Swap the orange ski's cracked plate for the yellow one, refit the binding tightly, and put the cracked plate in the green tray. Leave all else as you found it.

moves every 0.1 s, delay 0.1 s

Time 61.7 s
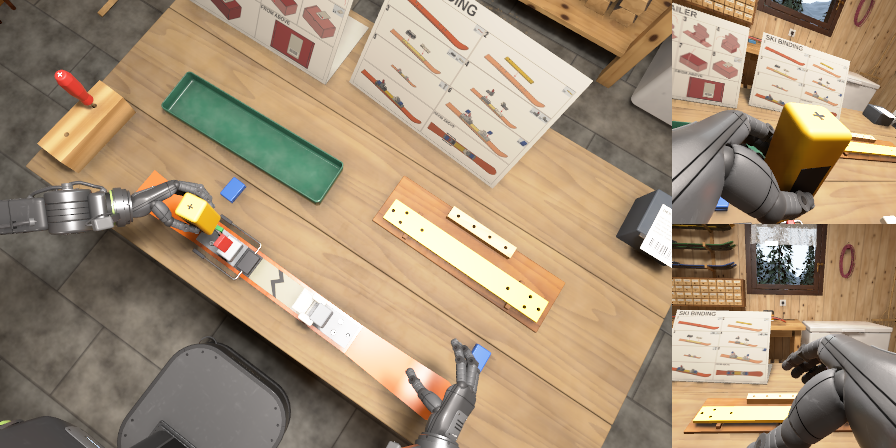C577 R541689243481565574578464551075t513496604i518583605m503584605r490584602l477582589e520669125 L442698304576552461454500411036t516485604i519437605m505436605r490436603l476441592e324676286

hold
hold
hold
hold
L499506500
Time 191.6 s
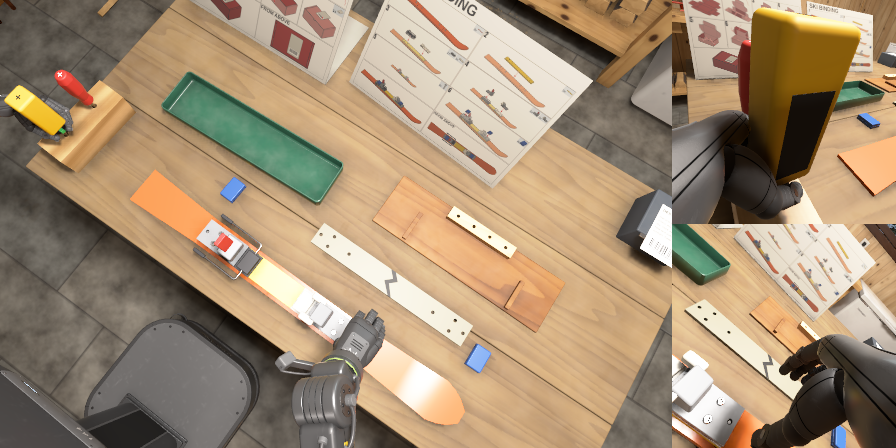C577 R509708253500600500558500582058t513507606i518576607m503579605r489581602l476582589e498659157 L360720354553566447432496427018t512474603i517442604m503444603r489446601l477443591e285675298

Rt500493499 Lt501524501i500480500m500483501r500484501l500484500
Lt501523501i500481500m500481501r500481501l500485499
Li500489501m500486501r501484500l500489498
hold
Ll500496498
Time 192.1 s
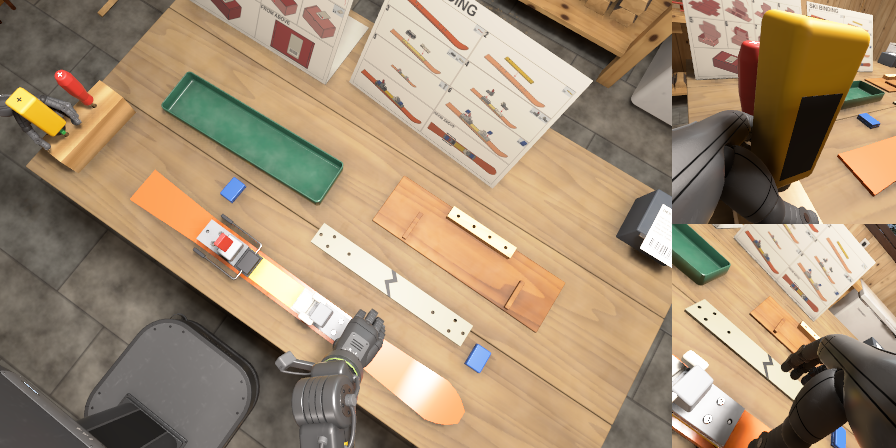C577 R509708253500600500558500582070t512498605i518581606m503581605r489581602l476582589e498659157 L360720354553566448432496427069t513501604i517418605m503421605r489422603l477421590e285675298

Li500501500r500498500
R501499499 L497499500
R505500500 L487497508
R511500501 L474493517
R515501502 L465488525500499499500
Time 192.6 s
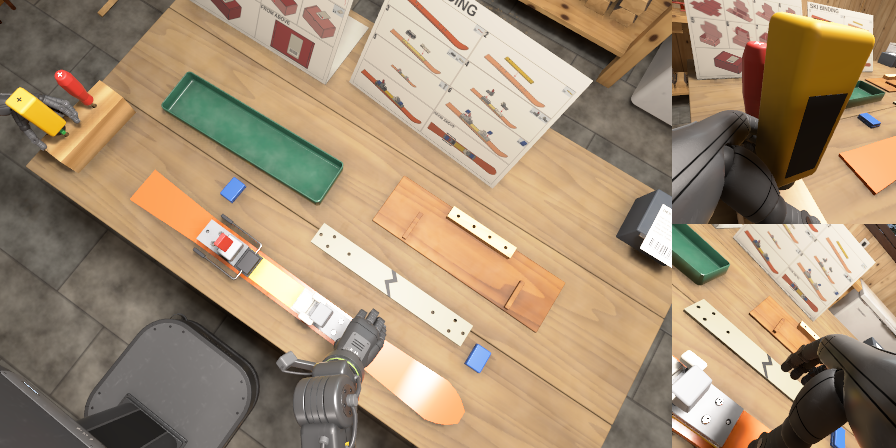C577 R510708253500600500558500582070t512498605i518581606m503581605r489581602l476582589e498659158 L356719357553566447432496427071t513503604i517419605m503420605r490419602l477421590e285675298

R517501502 L462482527499498497500
R518501502 L466470525497495493500
R517501502 L472458520495493490500e503495505
R518500502 L480445515494492489500
R518500502 L486438510495493490500
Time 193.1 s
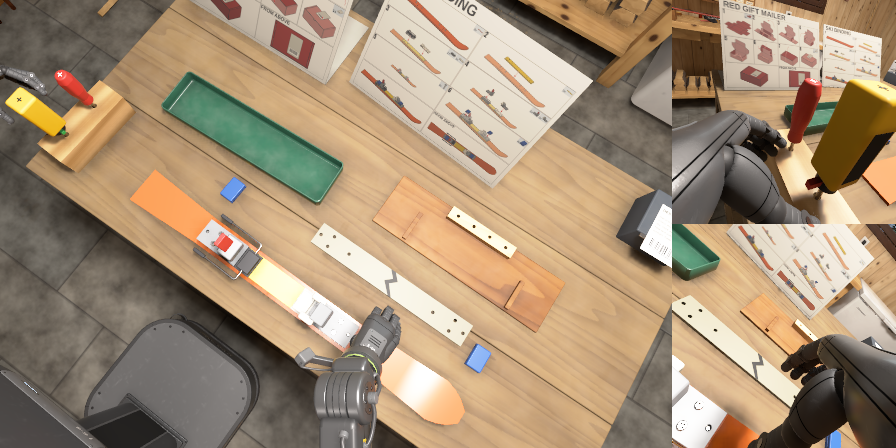C577 R517708254500600500558500582070t512498605i518581606m503581605r489581602l476582589e498659159 L345709366561560448436499423071t513503604i517419605m503420605r490419602l477421590e287675299

R518500502 L494434506
R517501502 L503433503499498498500
R518501502 L520439503503499503500
R518501502 L537448505506500507500m500499500
R518501502 L553462506509500511500
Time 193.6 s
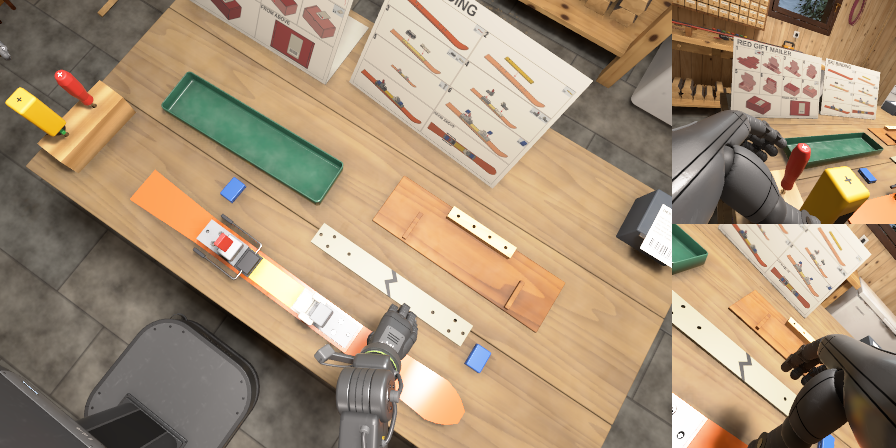C577 R525709255500600500558500582070t512498605i518581606m503581605r489581602l476582589e499658162 L347682369565557451440500420071t513503604i517419605m503420605r490419602l477421590e289671301

R518501502 L563476507511500513500
R517501502 L568489504512500515500e528496522
R517500502 L570499501513500516500
R517500502 L571504497513500517500
R517500502 L572507493514500518500
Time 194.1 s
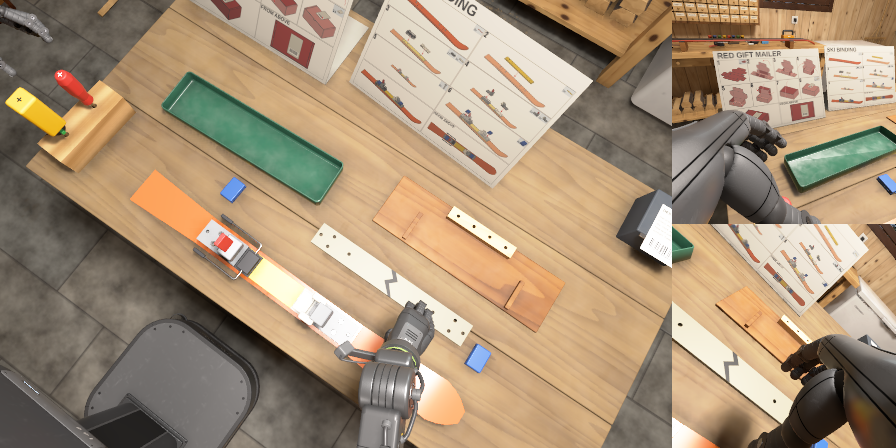C577 R531709256499600500558501582070t512498605i518581606m503581605r489581602l476582589e499658164 L371677371553575460440500420071t513503604i517419605m503419605r490419602l477421590e298670308

R518500502 L572508488515500518500
R518500502 L571507482516500519500
R517500502 L569505475516500521500
R517500502 L566505470517500522500e543486515
R517500502 L558514467516500521500e540486512
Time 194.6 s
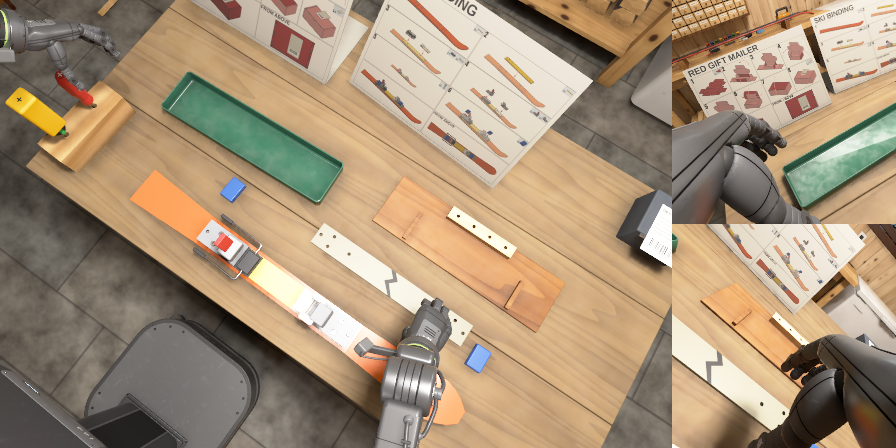C577 R538710258500600500558501582070t512498605i518581606m503581605r489581602l476582589e500658167 L399681366530593477440500420071t513503604i517419605m503419605r490419602l477421590e312668316

R517501502e501497512 L549528467515500519500e533488509
R517501502500501500500 L535544471512500515500e525497506
R516500502 L525555475510501512500
R516499503 L518562479508501510500
R515500503 L515562480507501508500
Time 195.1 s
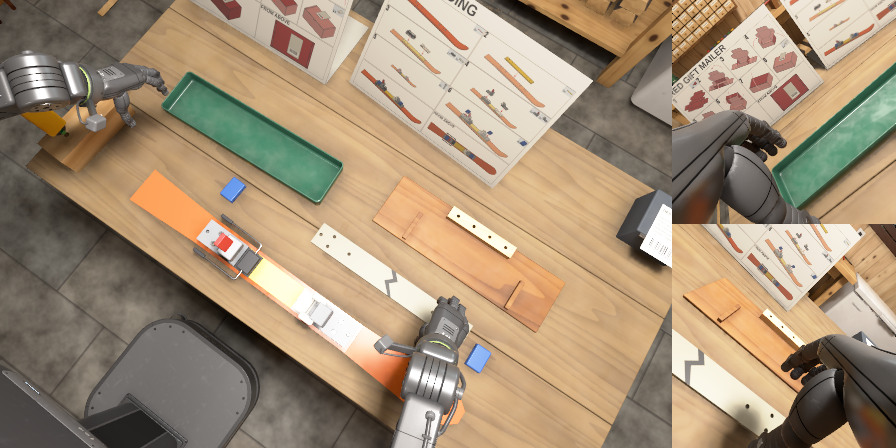C577 R546710259499600500558501581070t512498605i518581606m503581605r489581602l476582589e501657172 L415696355506600495440500420071t513503604i517419605m503419605r490419602l477421590e325665319

R511500502 L510545486504500506500
L506525491502500503500
hold
hold
R499498499
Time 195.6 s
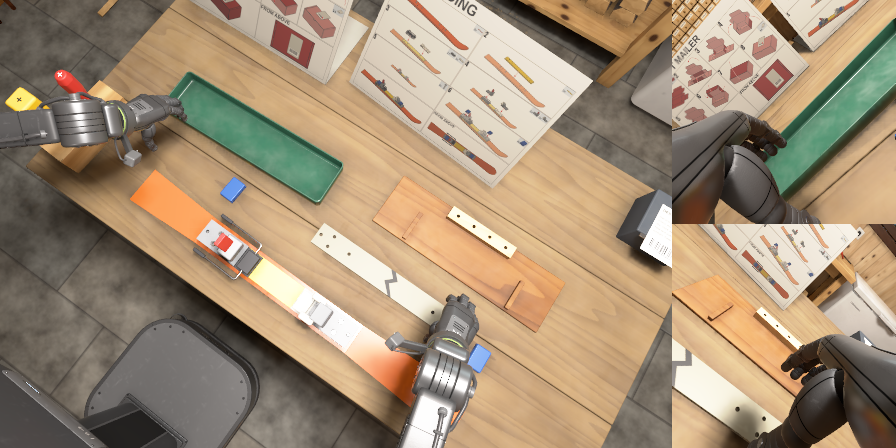C577 R549710259499600500558501581070t512498605i518581606m503581605r489581602l476582589e501657174 L419710351500600500439500420071t513503604i517419605m503419605r490419602l477421590e329670320

hold
hold
L498500500
L497500501
hold
hold
